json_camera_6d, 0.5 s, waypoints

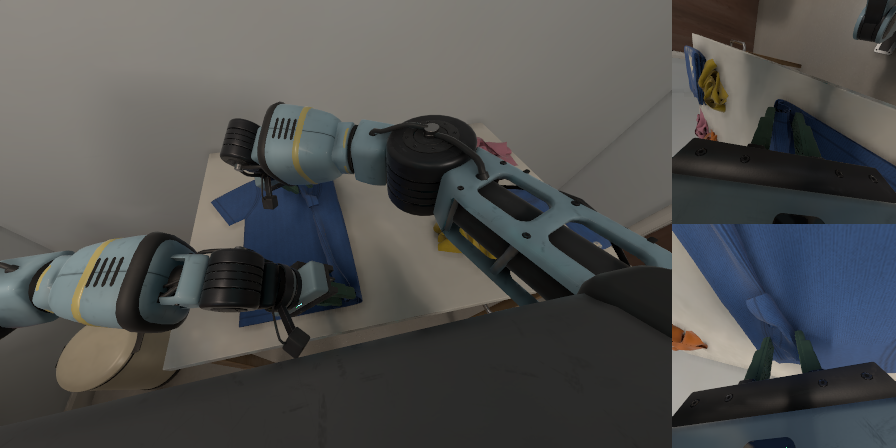R -91 -100 593, 35 19 92, -90 34 28, 32. L 12 138 428, 69 31 65, -69 54 48, 26. Base. Head -11 54. Camera 1281, 0 -58 -81
{"right": {"position": [-0.091, -0.100, 0.593], "rotation": [0.255, 0.922, -0.290, -0.901, 0.336, 0.275], "gripper": 0.032}, "left": {"position": [0.012, 0.138, 0.428], "rotation": [0.202, 0.786, -0.585, -0.691, 0.537, 0.484], "gripper": 0.026}, "base": [0.000, 0.000, 0.000], "head": [-0.201, 0.948]}

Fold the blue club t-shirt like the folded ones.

{"right": {"position": [-0.129, -0.101, 0.558], "rotation": [0.228, 0.925, -0.305, -0.953, 0.276, 0.123], "gripper": 0.035}, "left": {"position": [-0.049, 0.127, 0.411], "rotation": [0.203, 0.786, -0.583, -0.720, 0.524, 0.455], "gripper": 0.032}, "base": [0.000, 0.000, 0.000], "head": [-0.200, 0.948]}
